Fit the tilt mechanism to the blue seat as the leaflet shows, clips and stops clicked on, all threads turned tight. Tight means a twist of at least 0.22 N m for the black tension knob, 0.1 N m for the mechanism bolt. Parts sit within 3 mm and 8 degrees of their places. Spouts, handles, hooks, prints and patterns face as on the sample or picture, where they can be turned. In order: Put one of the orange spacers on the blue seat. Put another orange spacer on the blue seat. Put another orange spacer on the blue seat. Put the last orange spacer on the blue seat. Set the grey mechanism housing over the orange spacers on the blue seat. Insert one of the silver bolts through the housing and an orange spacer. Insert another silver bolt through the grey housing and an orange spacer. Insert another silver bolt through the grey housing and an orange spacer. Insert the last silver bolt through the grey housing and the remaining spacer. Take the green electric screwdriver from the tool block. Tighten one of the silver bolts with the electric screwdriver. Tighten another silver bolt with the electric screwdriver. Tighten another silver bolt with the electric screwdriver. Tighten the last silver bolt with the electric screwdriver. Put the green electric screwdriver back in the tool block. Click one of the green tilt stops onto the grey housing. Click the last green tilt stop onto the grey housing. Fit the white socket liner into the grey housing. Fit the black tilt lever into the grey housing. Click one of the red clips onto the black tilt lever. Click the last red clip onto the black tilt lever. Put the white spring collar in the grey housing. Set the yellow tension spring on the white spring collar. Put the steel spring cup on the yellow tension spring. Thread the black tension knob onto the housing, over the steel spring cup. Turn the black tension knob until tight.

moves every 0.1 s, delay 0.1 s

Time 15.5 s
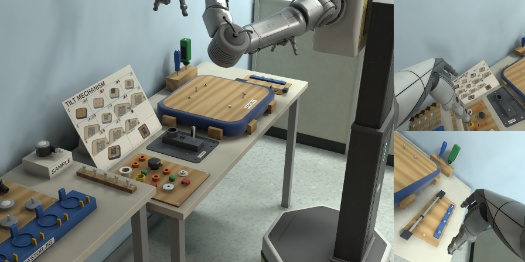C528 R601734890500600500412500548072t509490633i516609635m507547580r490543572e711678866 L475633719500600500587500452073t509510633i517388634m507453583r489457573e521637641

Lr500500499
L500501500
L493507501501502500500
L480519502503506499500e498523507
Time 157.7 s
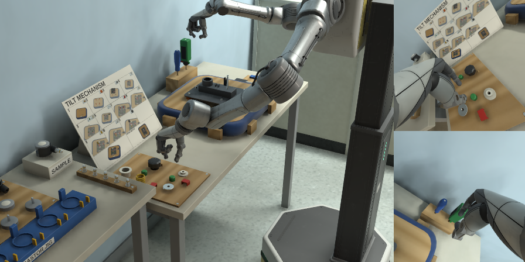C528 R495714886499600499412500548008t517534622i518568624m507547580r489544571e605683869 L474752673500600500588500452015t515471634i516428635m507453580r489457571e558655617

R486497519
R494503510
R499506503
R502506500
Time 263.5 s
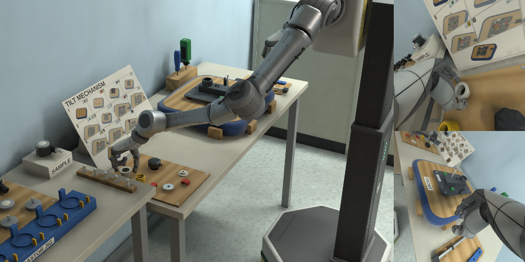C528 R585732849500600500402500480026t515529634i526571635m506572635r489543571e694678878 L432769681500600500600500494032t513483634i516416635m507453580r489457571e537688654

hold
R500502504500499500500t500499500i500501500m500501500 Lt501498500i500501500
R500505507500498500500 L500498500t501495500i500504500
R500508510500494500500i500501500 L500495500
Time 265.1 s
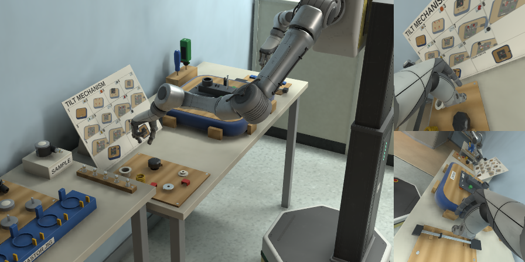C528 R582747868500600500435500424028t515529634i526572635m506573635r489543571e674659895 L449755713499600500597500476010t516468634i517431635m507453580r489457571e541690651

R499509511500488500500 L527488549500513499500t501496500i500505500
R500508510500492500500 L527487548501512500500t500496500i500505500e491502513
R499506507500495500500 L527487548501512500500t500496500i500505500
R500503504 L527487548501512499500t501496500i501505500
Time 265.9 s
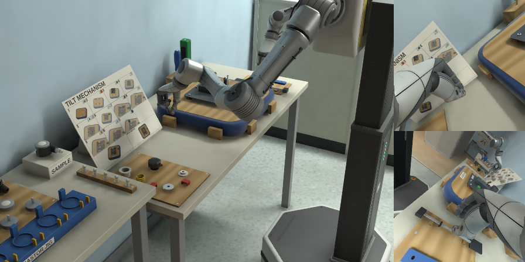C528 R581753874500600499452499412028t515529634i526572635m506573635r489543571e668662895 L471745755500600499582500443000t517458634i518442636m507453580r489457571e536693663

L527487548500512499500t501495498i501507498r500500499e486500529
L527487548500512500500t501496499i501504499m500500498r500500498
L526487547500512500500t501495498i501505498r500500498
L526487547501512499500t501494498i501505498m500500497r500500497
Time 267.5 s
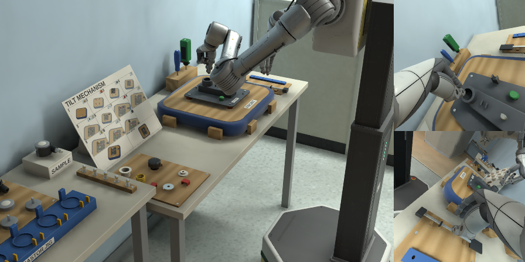C528 R581753874500600499452499412028t515529634i526572635m506573635r489543571e668662895 L508732825500600499544499410000t517457634i519445636m507453574r489455566e526694715

Lt501496499
hold
Li501503499
hold
Lt501496498i500501499
R500499498 L500499497t501497499i500499500m500500501r500500501
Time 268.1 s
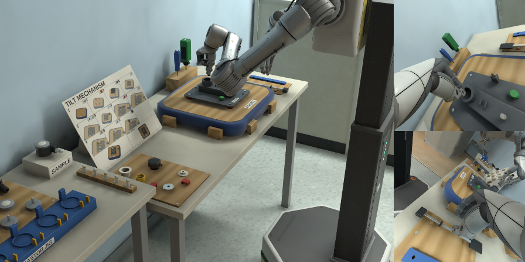C528 R581753875500600499452499412028t515529634i526572635m506573635r489543571e668662895 L508734825500600499544500410000t517458634i519446635m507453574r489455566e526694714

R499499497 Li500499500m500500502r500501502
L500500498t501495499i500500499
Lt501496499
R501498499 Li500499500
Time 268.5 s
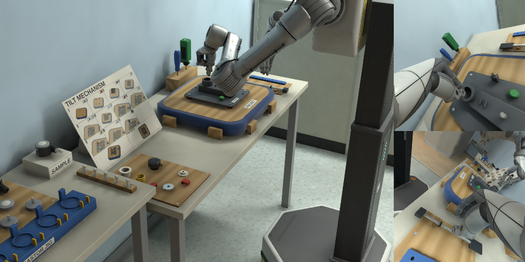C528 R581753874500600499452499412028t515529634i526572635m506573635r489543571e667662895 L508734824500600499544500410000t517459634i519447635m507453576r489456567e526695714

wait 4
Lt501497498
Li500498500
Lt501496498i500499500
Lm500500499r500499499
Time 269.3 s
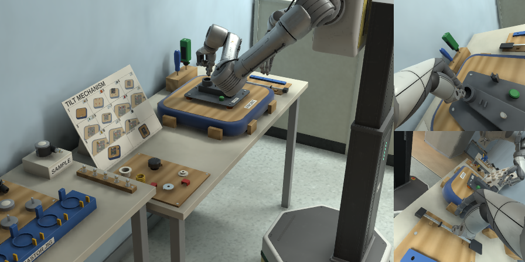C528 R581753874500600499452499412028t515529634i526572635m506573635r489543571e668662895 L508734824500600499544500410000t517460634i519447635m507453576r489456568e526695714

L500496498t501498500i500496501
L500491498t498510501i498484503m500500502r500500501
L499489497t496522500i497467503m500500504r500501504
L498489493t496524499i497466501m500500505r500501504
L493492484500499500500
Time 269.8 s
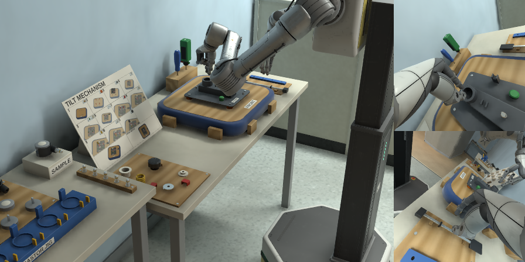C528 R581753874500600499452499412028t515529634i526572635m506573635r489543571e668662895 L508731824500600500544500410010t515470635i518434638m507453577r489456569e526694714

L486497473501498500500t499506500i500492497r500500501
L480502462500496499500t500501500i500501498
R500499498 L477505454500494499500
L475507450500492500500t500499500
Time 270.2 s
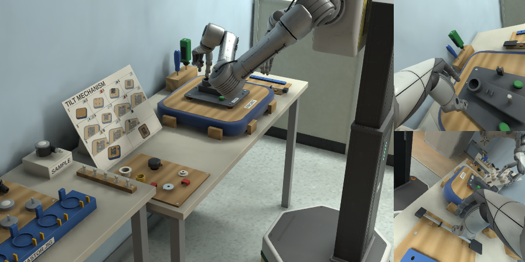C528 R581753874500600499452499412028t515529634i526572635m506573635r489543571e668662895 L502730814500600500547500412036t513485634i516413636m507453580r489457571e524693704

L474509450500489500500
L474509450500488500500i500501500
L474509450500488500500e506497463
L474509450499488501500t500499500
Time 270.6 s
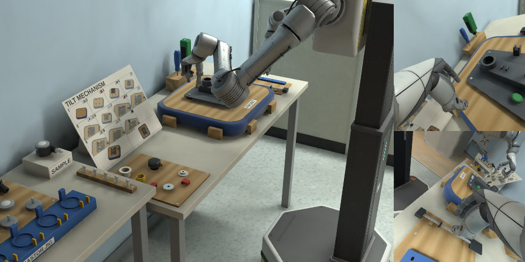C528 R581753874500600499452499412028t515529634i526572635m506573635r489543571e668662895 L492734793501600500560500420034t513484634i516415636m507453580r489456571e527694686

L474509450499488501500
L474509450500488500500
L474508450500488500500
L474509450500488500500
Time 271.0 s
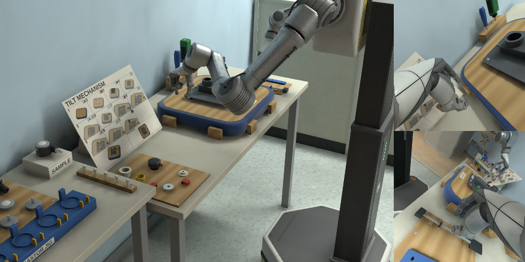C528 R581753874500600499452499412028t515529634i526572635m506573635r489543571e667662895 L480738772500600500573500432033t513483634i516415636m507453580r489456571e531693671

L474509450500488500500
L475509451500488500500e507493477
L475509450499488501500
L474508451499488501500
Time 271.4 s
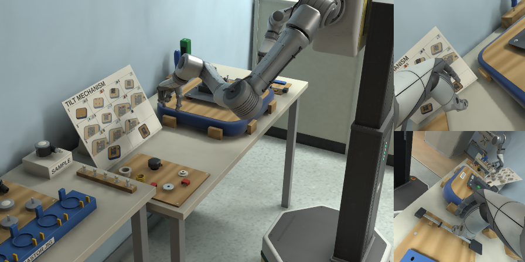C528 R581753874500600499452499412028t515529634i526572635m506573635r489543571e667662895 L469742750501600501584500446033t513483634i516415636m507453580r489456571e535691660

L474509451500488500500
L475509451500488500500
L475508451500488501500
L475508451499488501500
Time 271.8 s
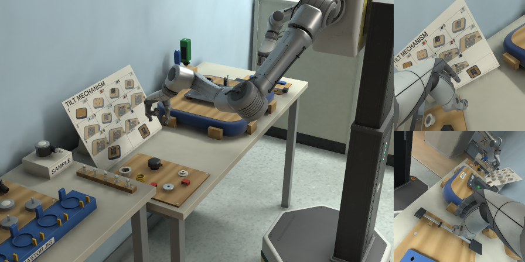C528 R581753874500600499452499412028t515529634i526572635m506573635r489543571e667662895 L458746729501600501592499461033t513483634i516415636m507453580r489456571e539688652

L475508451499488501500e501494491
L475509451500488500500
L474508451500488500500
L474508451500489501500
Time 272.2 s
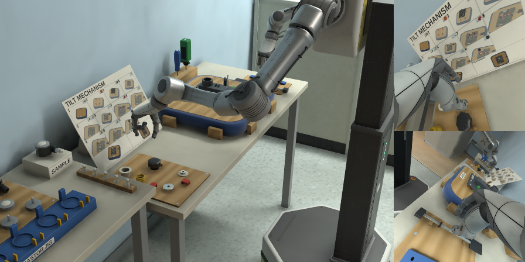C528 R581753874500600499452499412028t515529634i526572635m506573635r489543571e667663895 L447750708501600500598499478033t513483634i516415636m507453580r489456571e540686647

L475509451499491501500
L478510455499493501500
L480510462
L486510473500498501500
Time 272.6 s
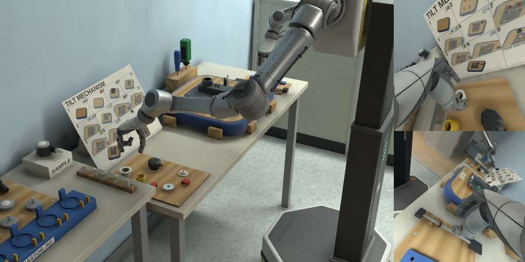C528 R581753874500600499452499412028t515529634i526572635m506573635r489543571e667662895 L436754688501600500600500492033t513483634i516415636m507453580r489456571e539684647

L493510485
L498511494
L500511499499500500500
L501508500
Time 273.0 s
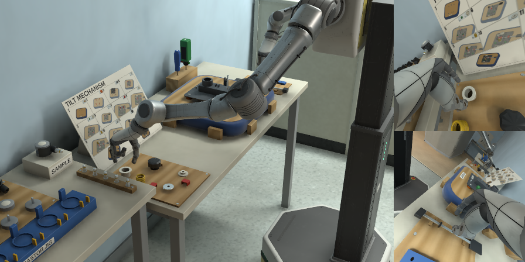C528 R581753874500600499452499412028t515529634i526572635m506573635r489543571e667662895 L432760680500600500600500494033t513483634i516415636m507453580r489456571e537685649

L502503500
L502500500
hold
L501499500
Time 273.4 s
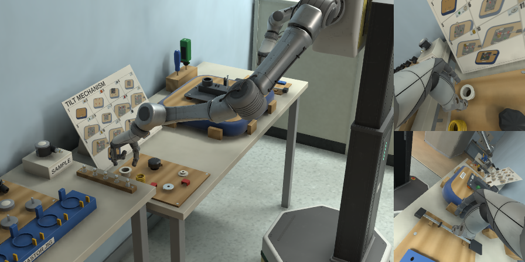C528 R581753874500600499452499412028t515529634i526572635m506573635r489543571e667662895 L432762680500600500600500494033t513483634i516415636m507453580r489456571e537685650

hold
hold
L501499501
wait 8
L501503500
L500508501
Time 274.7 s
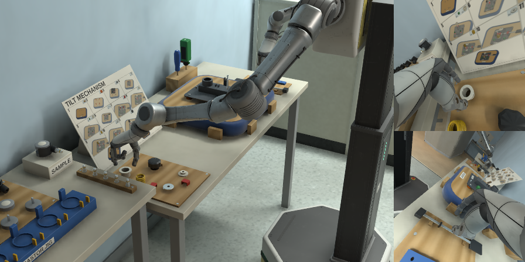C528 R581753874500600499452499412028t515529634i526572635m506573635r489543571e667662895 L432762680500600500600500494033t513483634i516415636m507453580r489456571e537686650

L500513502
L501514502
L501511500
L501507500
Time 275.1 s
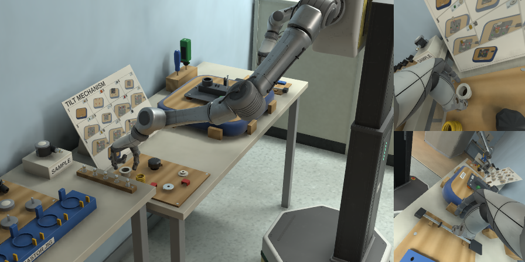C528 R581753874500600499452499412028t515529634i526572635m506573635r489543571e667662895 L432767681501600500600499494033t513483634i516415636m507453580r489456571e537688653

L501503500
hold
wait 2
Lt500498500i500504499
Lt501497501i500506500
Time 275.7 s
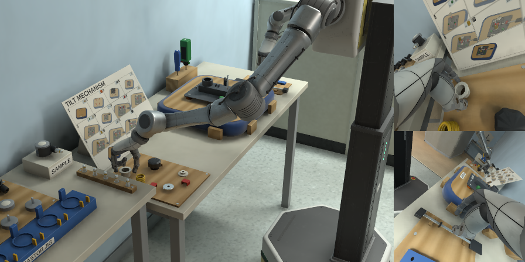C528 R581753874500600499452499412028t515529634i526572635m506573635r489543571e667662895 L432769681500600500600500494033t513483634i516416636m507453580r489456571e537689655

Lt501497501i500505500
Lt501496500i500505500
Lt501496500i500506500
Lt500499500i500502500
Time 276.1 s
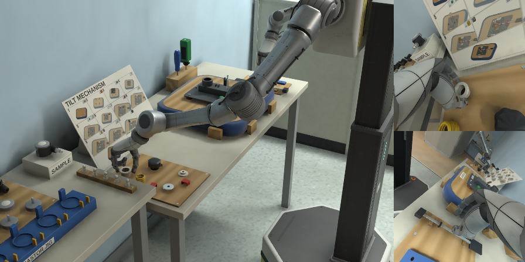C528 R581753874500600499452499412028t515529634i526572635m506573635r489543571e667662895 L432769681500600500600500494026t514479634i516422636m507453580r489456571e537689655

Lt500495499i500505499m500500499
Lt501489498i501510498m500500496r500500497
Lt501485497i502514497
Lt501486497m500500497r500500497
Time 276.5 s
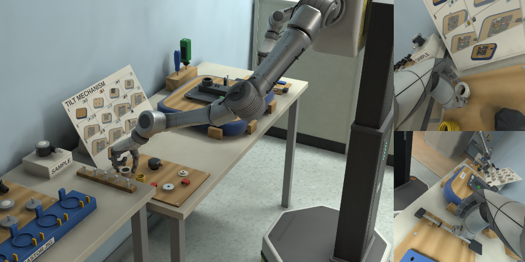C528 R581753874500600499452499412028t515529634i526572635m506573635r489543571e667662895 L432769681500600500600500494024t514478634i516423636m507453578r489456569e537689655

L501498500t501485497i502515496m500500497r500500497
L501497500t501486498m500500497r500500497
L501494500t501486497i501513497m500500497r500500497
L501491500t501486497m500500497r500499497
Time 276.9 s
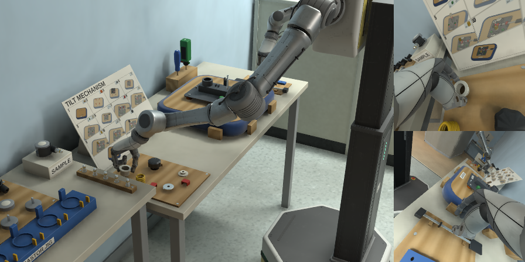C528 R581753874500600499452499412028t515529634i526572635m506573635r489543571e667662895 L432769681500600500600500494021t514476634i517426635m507453574r489456566e537689655

L501489499t501485497m500500497r500499497
L501488500t501486497m500500497r500499497
L501490500t500486497m500500497
L501494500t500486497m500499497r500499498
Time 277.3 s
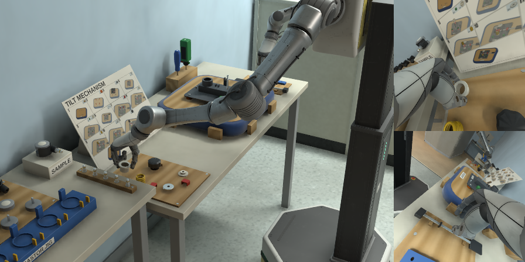C528 R581753874500600499452499412028t515529634i526572635m506573635r489543571e667662895 L432764681500600500600500494021t514476634i517426635m507452570r489455562e537687652

Lt500486497r500498499
Lt500486497
Lt500486497
L503498502t500486497
L505497507t500486497e500499500
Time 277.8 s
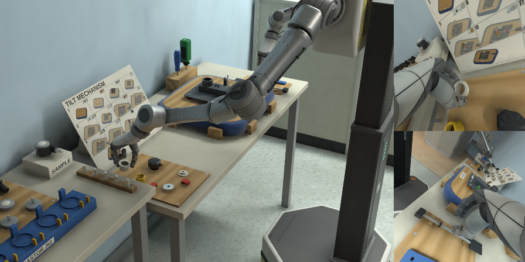C528 R581753874500600499452499412028t515529634i526572635m506573635r489543571e667662895 L432764681500600500600500494021t514476634i517426635m507451568r489453560e537687652

L509495515t500486497
L515493525500501500500t500486497
L521491536500504499500t500486497
L524488543500506499500t500486497
